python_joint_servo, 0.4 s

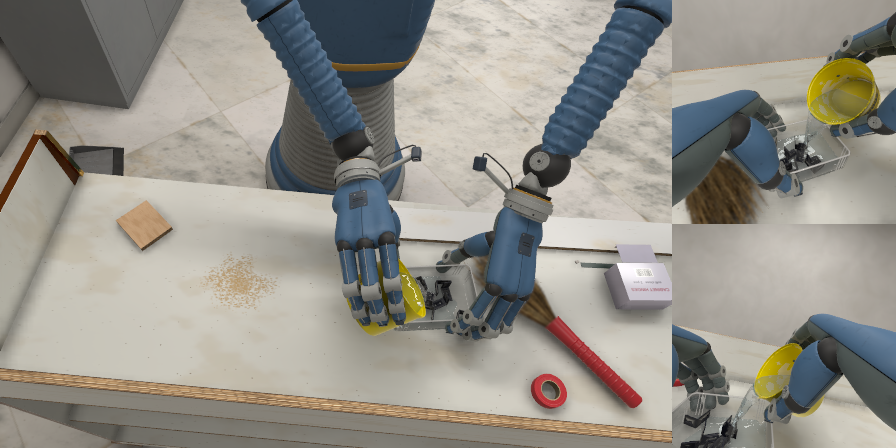R joints 104 -13 34 72 12 55 -16, 914 195 134, 65 38 -66, 74 -10 66, 115, tips 26 -3 198, 36 138 200, 7 137 199, -22 135 194. L joints 114 37 26 87 7 8 -24, 854 326 39, 16 -43 -89, -98 -19 -9, 115, tips 26 -1 199, 37 -142 200, 7 -141 199, -22 -140 193. Torso joints 226. Camera 1263 98 936, -52 -3 -86, -14 99 5
right.servo_j([1.810, -0.226, 0.600, 1.259, 0.204, 0.958, -0.273])
right.gripper.move(0.115)
right.move_thumb(0.026, -0.003, 0.198)
right.move_index(0.036, 0.138, 0.200)
right.move_middle(0.007, 0.137, 0.199)
right.move_ring(-0.022, 0.135, 0.194)
left.servo_j([1.983, 0.653, 0.461, 1.519, 0.114, 0.133, -0.425])
left.gripper.move(0.115)
left.move_thumb(0.026, -0.001, 0.199)
left.move_index(0.037, -0.142, 0.200)
left.move_middle(0.007, -0.141, 0.199)
left.move_ring(-0.022, -0.140, 0.193)
torso.move(0.226)

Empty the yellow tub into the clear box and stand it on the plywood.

right.servo_j([1.802, -0.236, 0.620, 1.254, 0.194, 0.996, -0.415])
right.gripper.move(0.100)
right.move_thumb(0.026, 0.017, 0.201)
right.move_index(0.037, 0.124, 0.200)
right.move_middle(0.007, 0.129, 0.198)
right.move_ring(-0.022, 0.131, 0.194)
left.servo_j([1.982, 0.654, 0.463, 1.519, 0.113, 0.133, -0.425])
left.gripper.move(0.100)
left.move_thumb(0.025, -0.023, 0.200)
left.move_index(0.037, -0.130, 0.200)
left.move_middle(0.007, -0.134, 0.199)
left.move_ring(-0.022, -0.136, 0.193)
